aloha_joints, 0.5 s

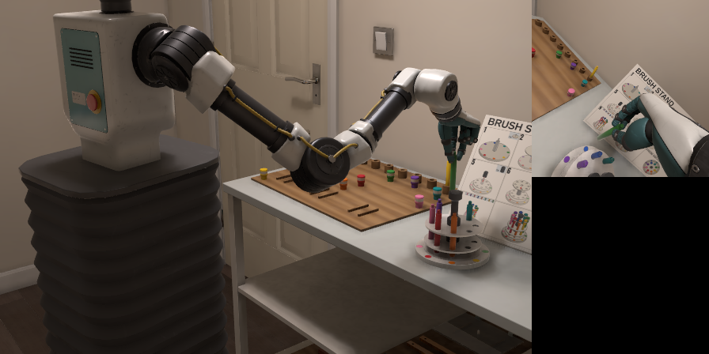R joints 32 35 86 37 -75 -5, 583 -444 215, 11 0 -99, 99 5 11, 4, tips 15 37 124, 24 54 126, 6 58 125, -10 42 56, -22 42 51. Torso joints 402. Base. Camera -804 -1199 691, 67 67 -32, 69 -72 -3
[0.566, 0.612, 1.505, 0.652, -1.317, -0.093, 0.04, 0.015, 0.037, 0.124, 0.024, 0.054, 0.126, 0.006, 0.058, 0.125, -0.010, 0.042, 0.056, -0.022, 0.042, 0.051, 0.402, 0.000, 0.000, 0.000]

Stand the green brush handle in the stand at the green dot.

[0.496, 0.874, 1.419, 1.016, -1.218, -0.270, 0.00, 0.017, 0.047, 0.121, 0.023, 0.049, 0.123, 0.006, 0.052, 0.122, -0.011, 0.042, 0.056, -0.021, 0.041, 0.052, 0.402, 0.000, 0.000, 0.000]
